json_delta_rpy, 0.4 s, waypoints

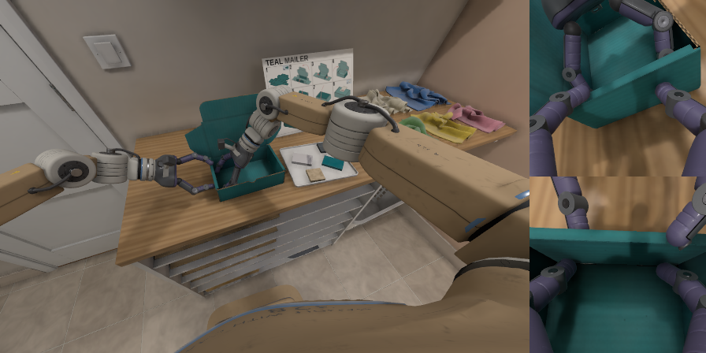R 503 12 30, -5 66 -75, 100 8 0, 75, tips 0 -47 146, 0 45 147. L 506 41 66, 12 -87 -48, -91 10 -41, 61, tips 0 43 146, 0 -34 148. Base. Camera 101 -21 480, 63 -19 -76, -28 -96 0

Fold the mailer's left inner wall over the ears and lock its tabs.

{"right": {"position": {"x": -21.9, "y": 37.8, "z": 0.2}, "rotation": {"roll": 0.0, "pitch": -0.3, "yaw": -0.5}, "thumb": {"thumb_x": 0.0, "thumb_y": 0.5, "thumb_z": -1.0}, "index": {"index_x": 0.0, "index_y": 0.6, "index_z": 0.4}}, "left": {"position": {"x": -18.3, "y": 33.3, "z": 1.4}, "rotation": {"roll": -0.3, "pitch": -0.4, "yaw": -0.3}, "grip": 0.37, "thumb": {"thumb_x": 0.0, "thumb_y": -7.6, "thumb_z": 0.1}, "index": {"index_x": 0.0, "index_y": -3.7, "index_z": -1.1}}, "base": {"forward": 0.3, "left": 0.6, "turn_left": 0.0}}
